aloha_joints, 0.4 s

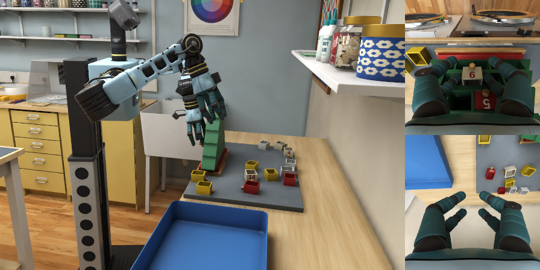R joints 130 93 -100 117 85 -99 -50, 424 -441 1180, 40 -12 -91, 30 95 0, 22, tips 18 -19 131, 19 20 131, -19 19 131, -19 -19 131. L joints 104 -5 -103 93 90 -73 -7, 388 -128 1003, 23 -6 -97, 27 96 0, 53, tips 19 35 131, 19 -34 131, -19 -30 133, -19 29 133. Torso joints 743. Base. Camera 322 -1400 1417, 6 95 -30, 100 -5 2
[1.814, -0.092, -1.805, 1.625, 1.563, -1.276, -0.117, 0.48, 0.019, 0.035, 0.131, 0.019, -0.034, 0.131, -0.019, -0.030, 0.133, -0.019, 0.029, 0.133, 2.262, 1.621, -1.738, 2.049, 1.492, -1.725, -0.880, 0.20, 0.018, -0.019, 0.131, 0.019, 0.020, 0.131, -0.019, 0.019, 0.131, -0.019, -0.019, 0.131, 0.743, 0.000, 0.000, 0.000]

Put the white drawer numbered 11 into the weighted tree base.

[1.818, -0.088, -1.803, 1.645, 1.561, -1.278, -0.100, 0.45, 0.019, 0.033, 0.131, 0.019, -0.034, 0.131, -0.019, -0.034, 0.132, -0.019, 0.034, 0.132, 2.262, 1.621, -1.738, 2.049, 1.492, -1.725, -0.880, 0.20, 0.018, -0.019, 0.131, 0.019, 0.019, 0.131, -0.019, 0.019, 0.131, -0.019, -0.020, 0.131, 0.743, 0.000, 0.000, 0.000]
